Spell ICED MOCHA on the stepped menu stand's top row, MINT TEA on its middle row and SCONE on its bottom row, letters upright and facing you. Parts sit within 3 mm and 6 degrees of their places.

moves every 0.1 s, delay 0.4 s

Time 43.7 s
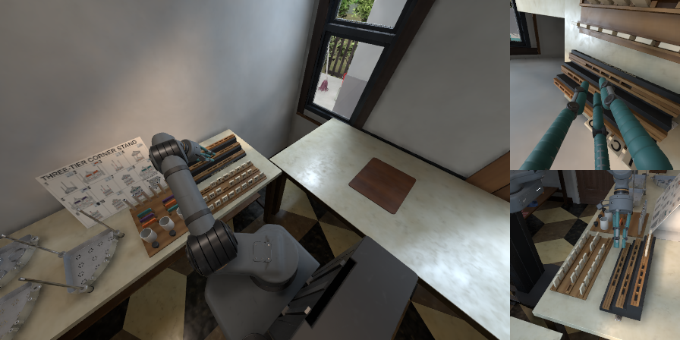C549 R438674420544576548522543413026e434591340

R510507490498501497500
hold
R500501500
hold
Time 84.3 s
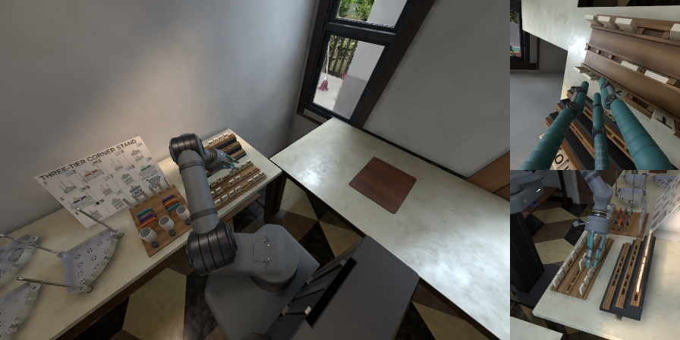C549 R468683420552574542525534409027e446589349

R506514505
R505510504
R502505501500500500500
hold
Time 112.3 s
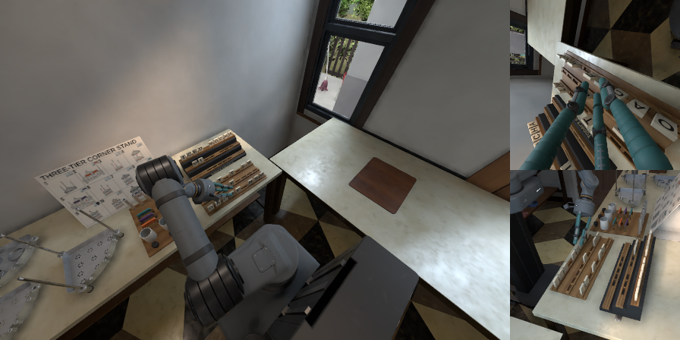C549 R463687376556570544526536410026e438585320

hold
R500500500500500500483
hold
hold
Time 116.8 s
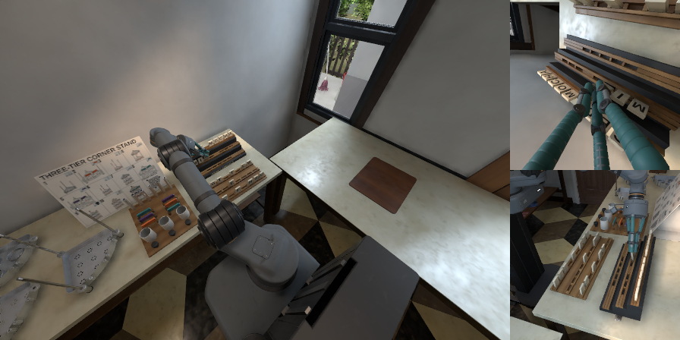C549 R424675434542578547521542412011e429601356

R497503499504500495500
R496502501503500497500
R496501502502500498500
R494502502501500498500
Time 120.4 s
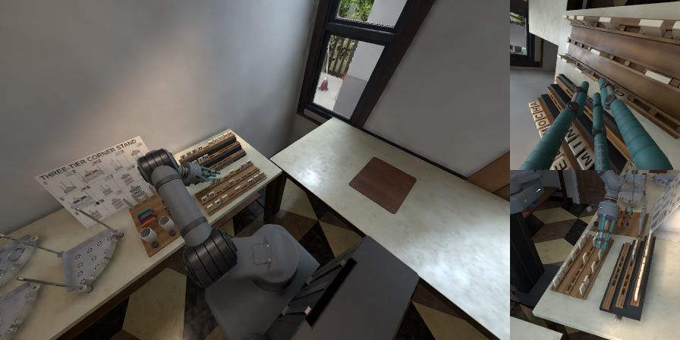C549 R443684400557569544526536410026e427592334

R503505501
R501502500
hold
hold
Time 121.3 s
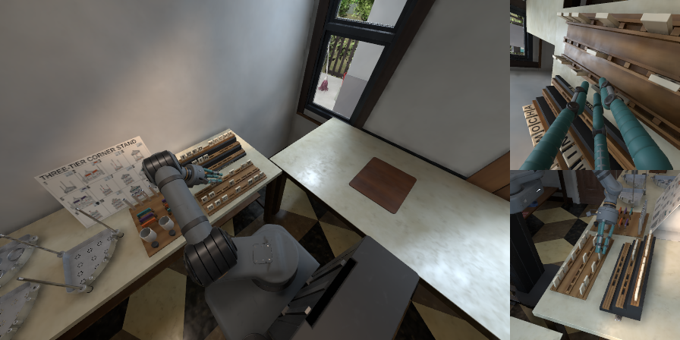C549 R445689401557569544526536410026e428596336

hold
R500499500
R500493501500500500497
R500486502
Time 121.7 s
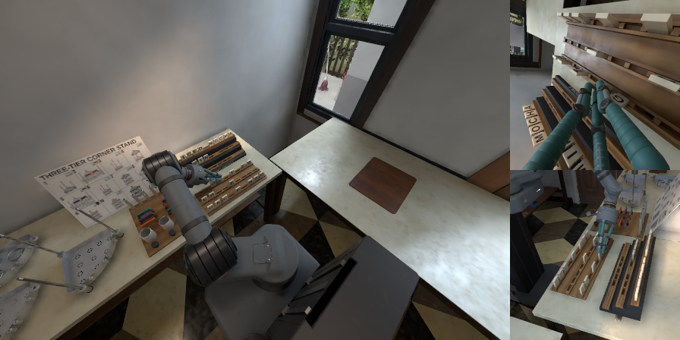C549 R445689401557569544526536410011e428596336

R498480510500500501500
R495477520500500503500
R492474533500500505500
R489473542500499505500
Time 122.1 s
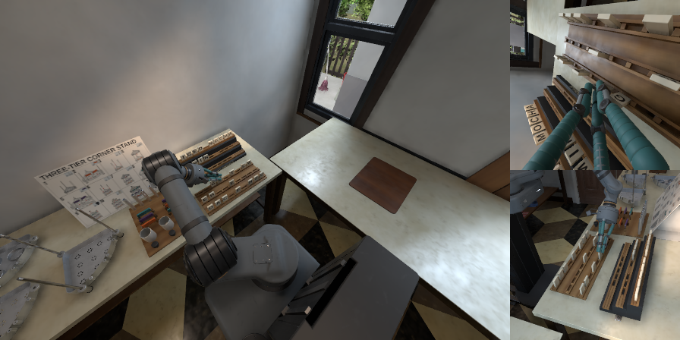C549 R445686401557569544526536410011e428593336

R487475547500499506500e508499524
R485478548500499506500e507506526
R483484546501499505500
R482491544501499505500
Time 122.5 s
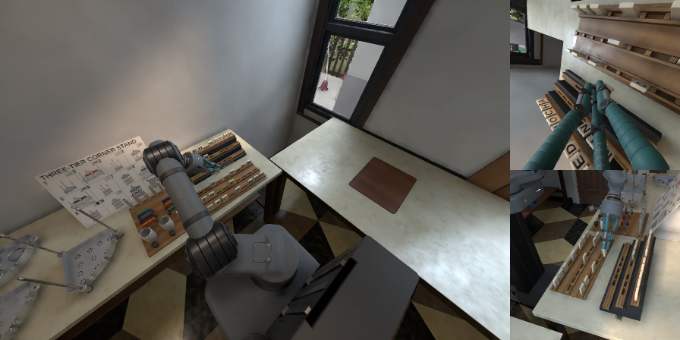C549 R442675414552573545525537410011e431588342

R484500535501499504500
R487508524501499504500
R492510511
R497508503
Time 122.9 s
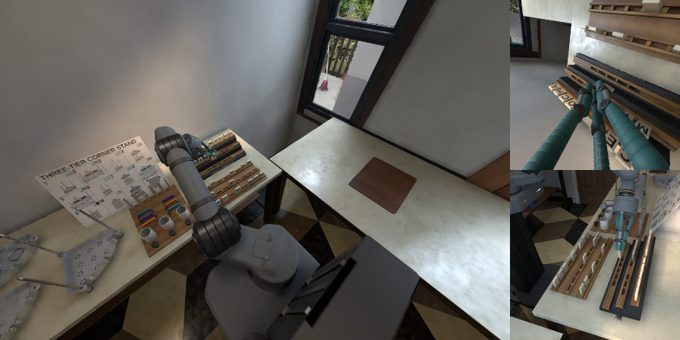C549 R435668434546577545522539411011e433594355

R498505500
hold
hold
hold
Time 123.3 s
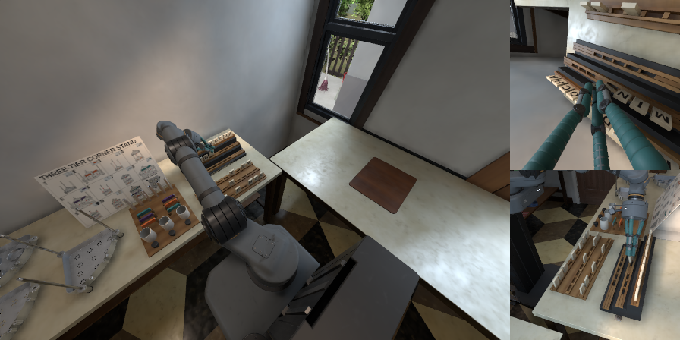C549 R431671440543578545521540411011e434601361

hold
R499502501
R499504501
R500506501
R500506501
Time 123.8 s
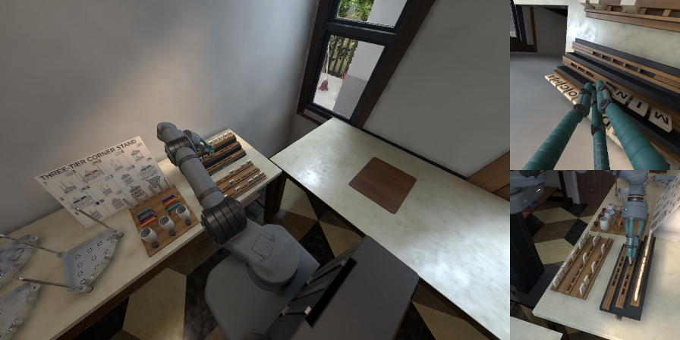C549 R431672440543578546522540411011e434601360

R500505500
R501503501
R502502502
R501502501502500498500
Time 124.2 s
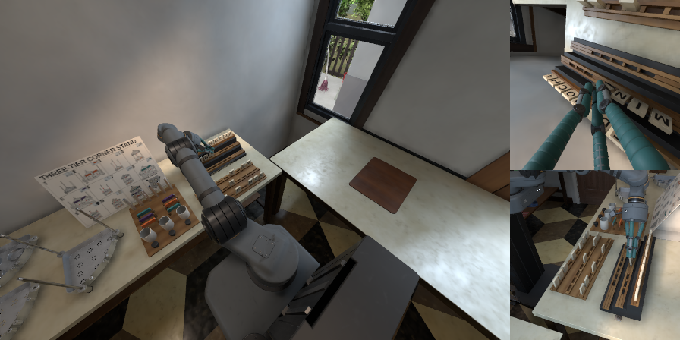C549 R431674440543578546521540411011e433603361

R498502500504500496500
R496503499504500494500
R496503499504500495500
R496504500503500496500
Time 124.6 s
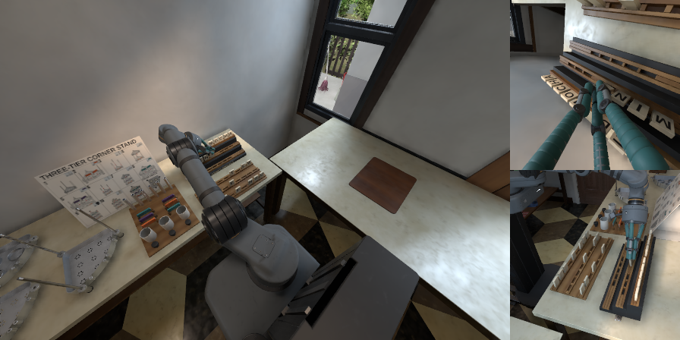C549 R431675441544577547522541412011e433604361

R496504500503500497500
R497504501
R497502501501499500500
hold
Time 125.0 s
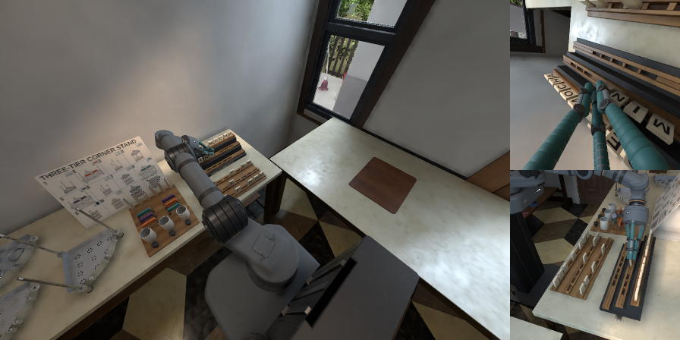C549 R430676440550571550525544414011e430610360

hold
R498500501500500500516
hold
hold
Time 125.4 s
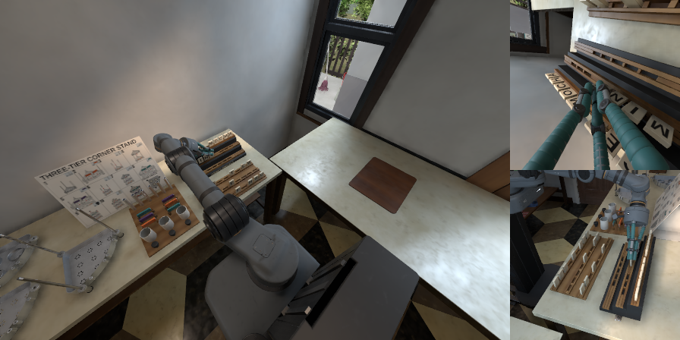C549 R430677440551569552526545414011e429612360

hold
hold
hold
R500499500
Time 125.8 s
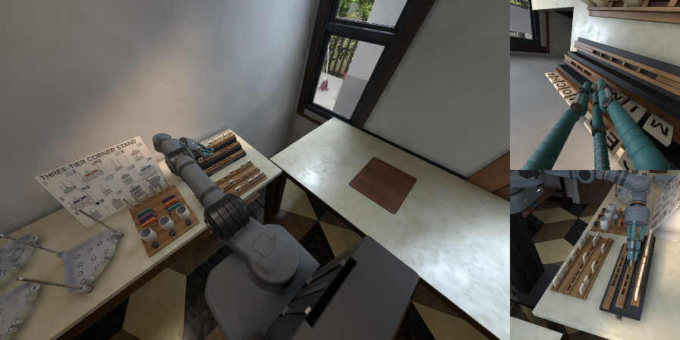C549 R429677440551569551526545414025e430613360

R500493500
R501486499
R506481495
R512482488499500499500
R521489478498501498500e503468482
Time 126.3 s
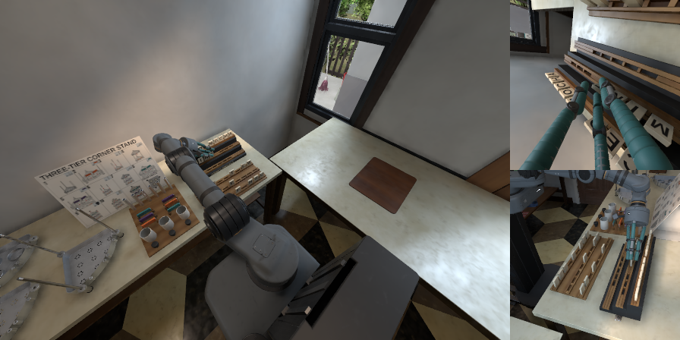C549 R429677440551569551526545414027e430611359

R529499471497501498500e507471477
R532508469497501498500
R532515470497501498500
R531520473497501498500
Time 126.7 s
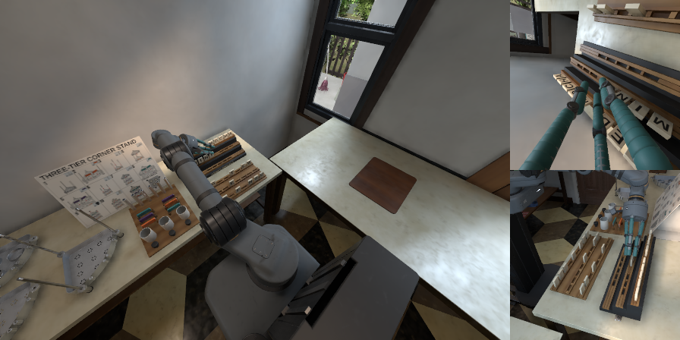C549 R433670437551569551526544414027e430599354

R529522474497502498500
R526520475498502497500
R523518479498501498500
R517514484498501499500
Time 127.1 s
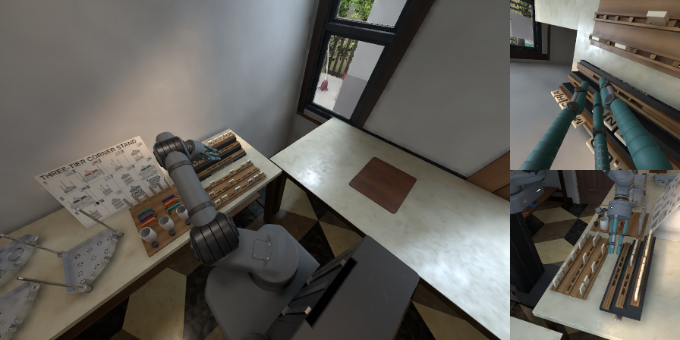C549 R447674424553570548527540412027e434591347

R512509489
R506504495
hold
hold
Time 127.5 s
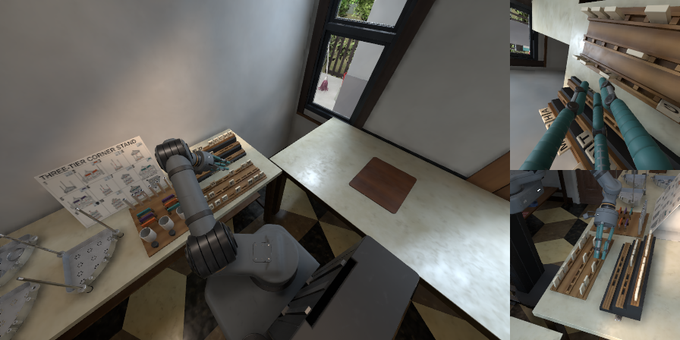C549 R457682414556570546527537411027e437591344

hold
R500501500
R502506503
R505512505
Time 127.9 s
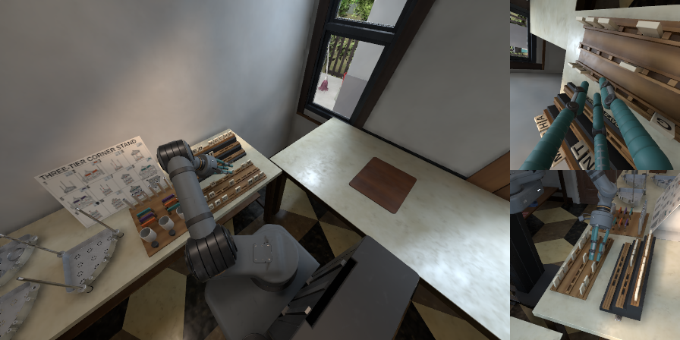C549 R460684412556570545526536411027e438591343

R506513506
R506510504
R503505502
hold
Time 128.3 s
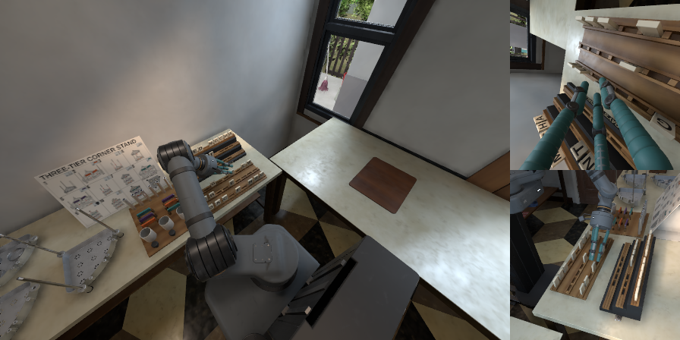C549 R460685413556570545526536411027e438593345

hold
R500500500500500499482
hold
hold
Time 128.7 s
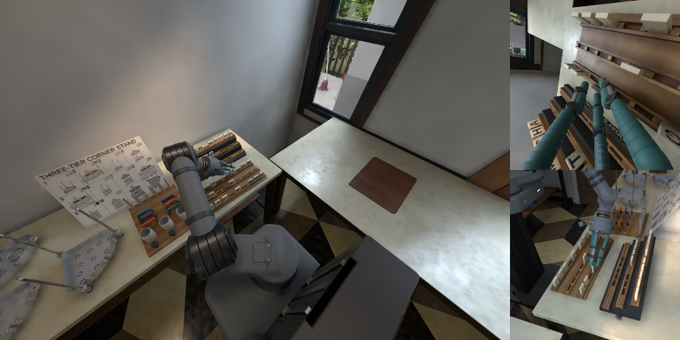C549 R462689415556570545526536411027e439595346

hold
hold
hold
R500499500
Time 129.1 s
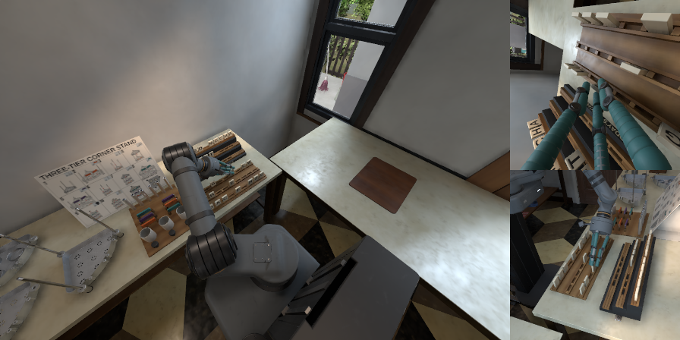C549 R462689415557569545526536411013e438595346

R500493500500500500497
R499486501500500501500
R496480508500500502500
R492477518500500503500
R487476530500499504500
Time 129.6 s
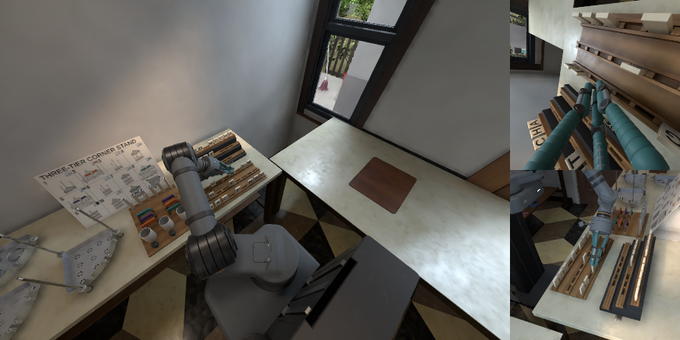C549 R462689415557569545526536411011e438594346

R483476540500499505500e504496516
R481477544500499506500
R480481545501499506500
R480485545501499506500
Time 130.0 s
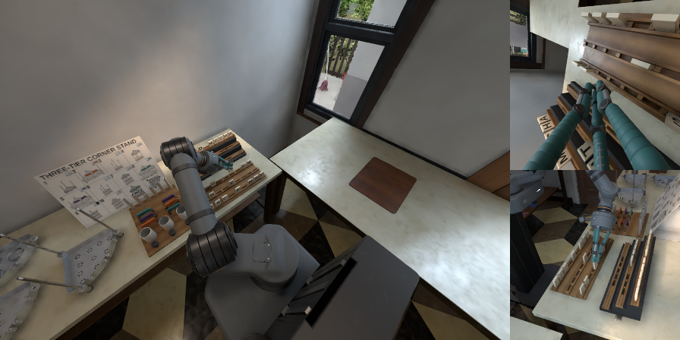C549 R459680420554571545525537411011e440589349

R481490543501499506500
R485497535501499505500
R490505524501499503500
R494508513
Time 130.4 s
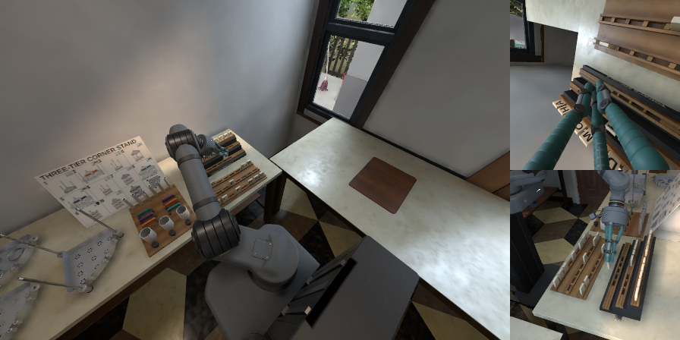C549 R451671438548575545523539411011e441592360

R497508505
R499504501
hold
hold
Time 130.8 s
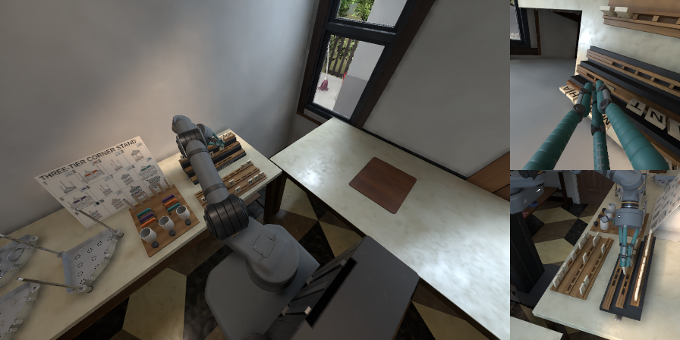C549 R445670451543578546521541411011e442600368

R500502500500500501500
R499504501
R499505502
R500506501
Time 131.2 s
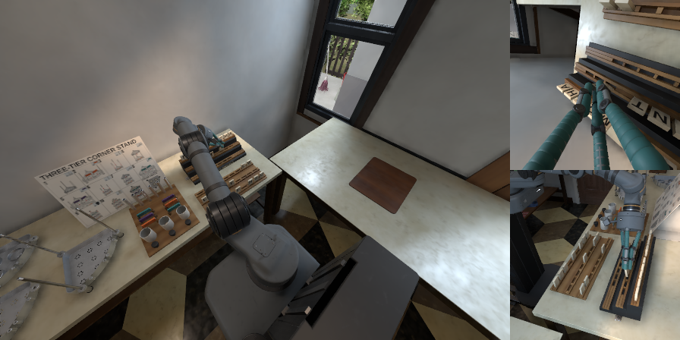C549 R445672452543578546522541411011e442601369

R501505500
R501504500
R502502501
R502502502501500499500
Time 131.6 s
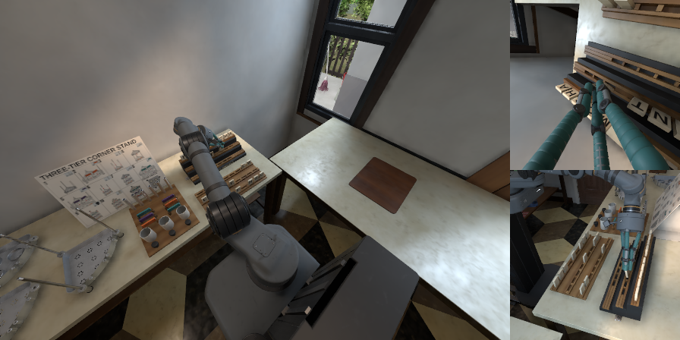C549 R445674452542578546521541411011e443602369

R499502501503500497500
R497503500504500495500
R496503499504500495500
R496503500504500496500
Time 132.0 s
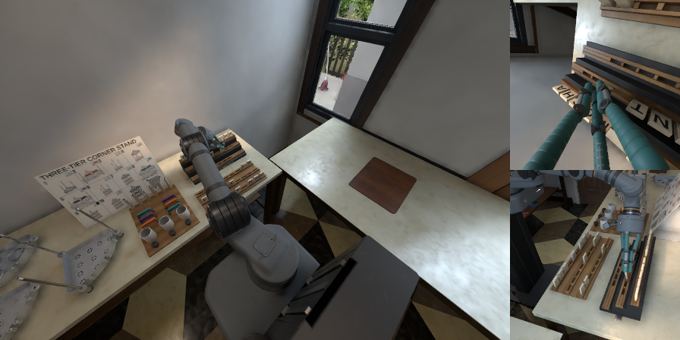C549 R445675453542578547521541412011e443603369

R495504500503500497500
R495504500502499497500
hold
R497501501501500500500
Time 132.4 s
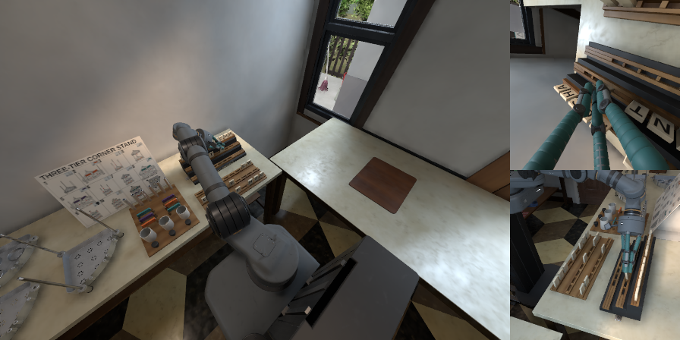C549 R445676452547572550524544414011e440608367

hold
hold
R500500500500500500500
hold
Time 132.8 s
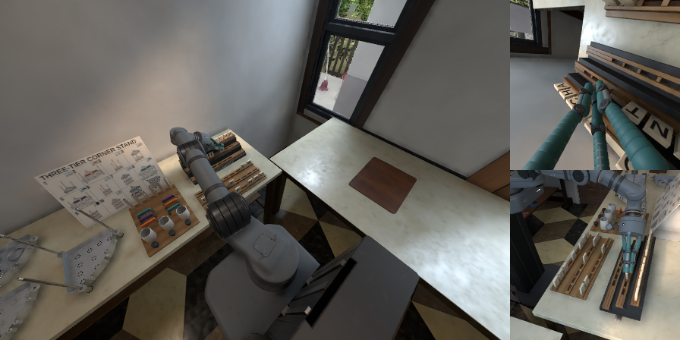C549 R444677452550569552526546415011e438611367

hold
hold
R499500501500500500516
hold
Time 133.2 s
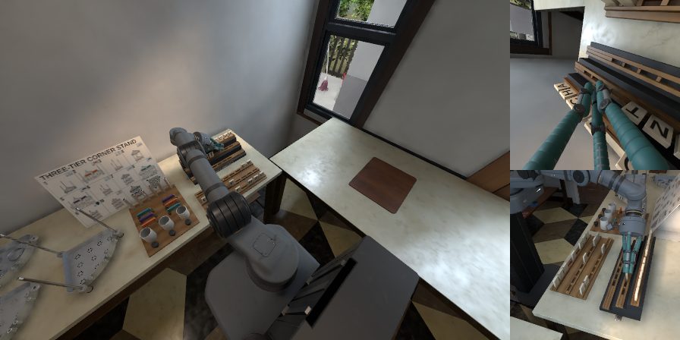C549 R444677452551568552526546415011e438611367

R500501500
hold
hold
hold
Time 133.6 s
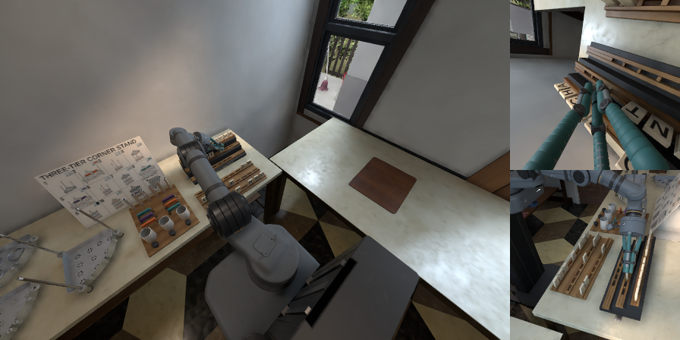C549 R444677452551568552526546415016e438611367

R500499500
R499494500500499501500
R498488499
R497483491
R496482480499500500500
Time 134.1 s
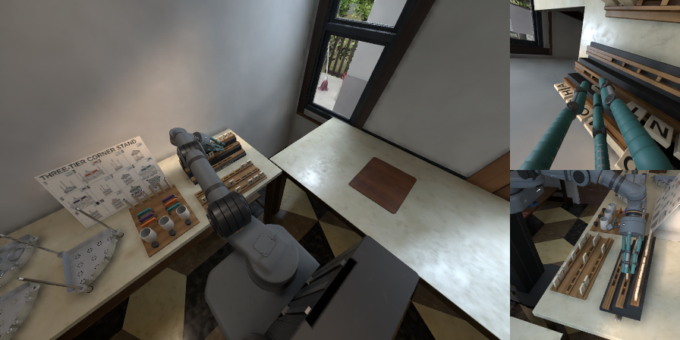C549 R444677452551568552526546415027e438611367

R494487465498500499500
R493494453
R492500447499501498500
R492504446498502498500
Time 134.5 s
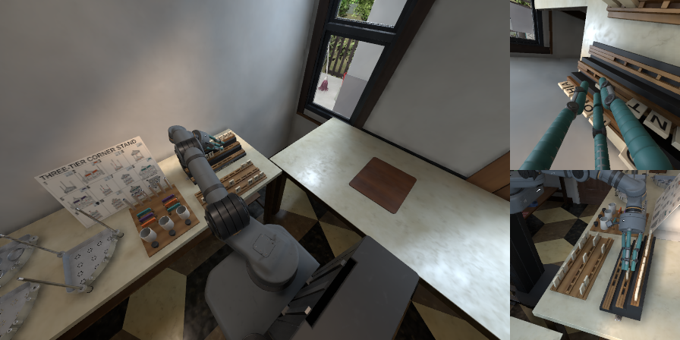C549 R443672450550569553526546415027e437602363

R492506448498502498500
R492508448498502498500
R491509448498501498500
R491510448498501498500e487497469
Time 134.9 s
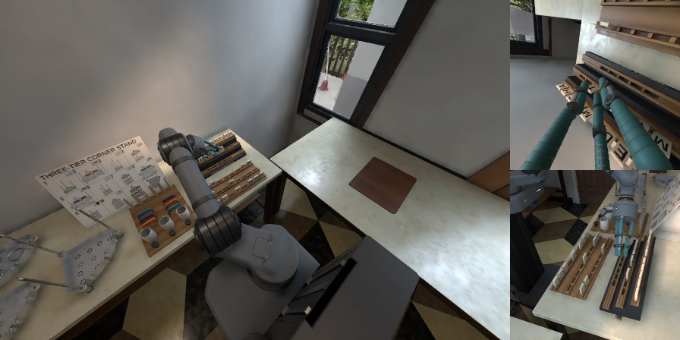C549 R440670430550569552527544414027e431590349

R491511448497502498500e488499469
R490512448
R490513449498501499500
R490514450498501498500
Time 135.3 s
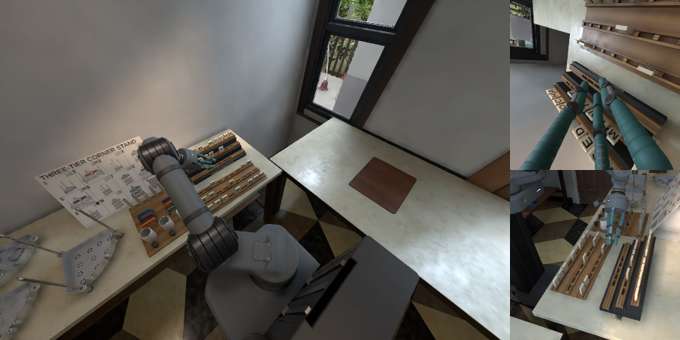C549 R436673407552569550527542413027e426585334

R490513454
R489512460498501499500
R491510469
R494507479
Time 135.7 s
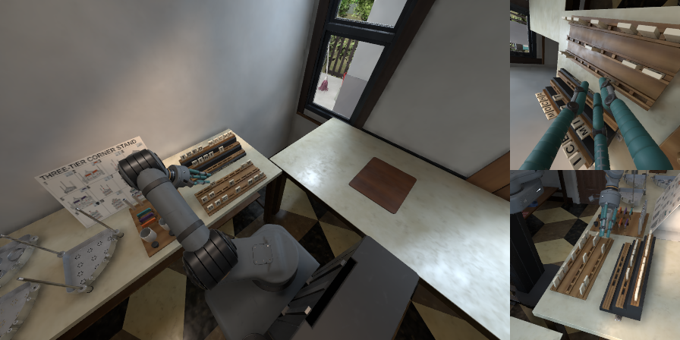C549 R432679385554570547526539412027e420586322

R497504489
hold
hold
hold
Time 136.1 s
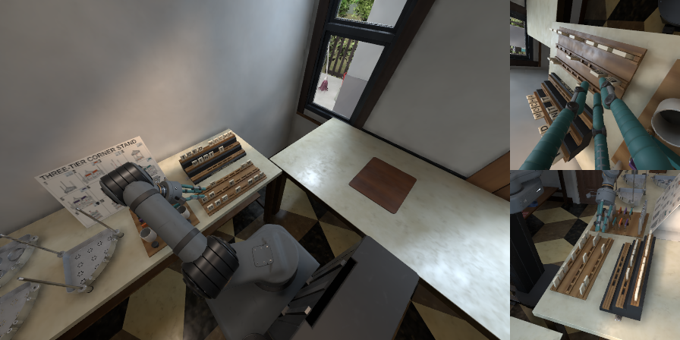C549 R427683369556569546526537411027e416587314

hold
R503505500
R507510500
R508512502
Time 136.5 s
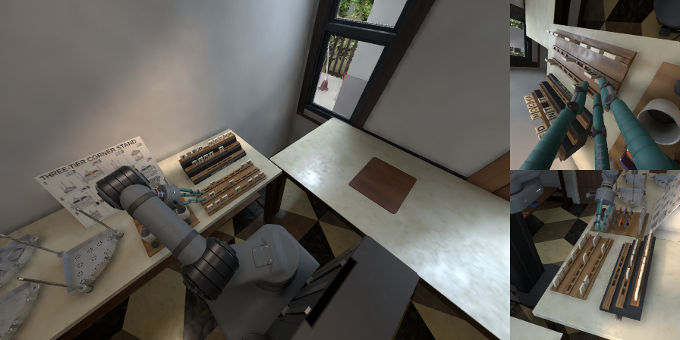C549 R427684367556570545526537411027e416587313

R506512504
R504508503
R501503501499500500500
hold
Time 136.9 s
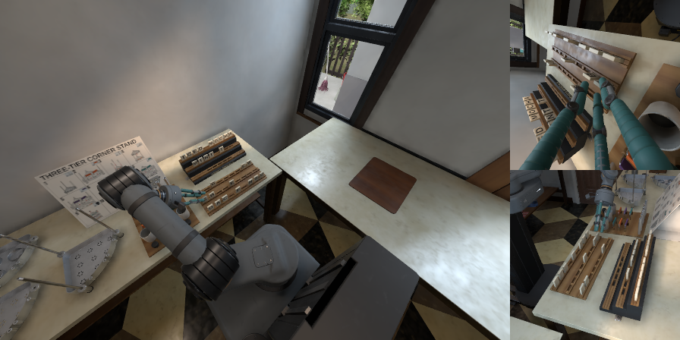C549 R429687367556570545526537411027e416589314

hold
R500500500500500500482
hold
hold
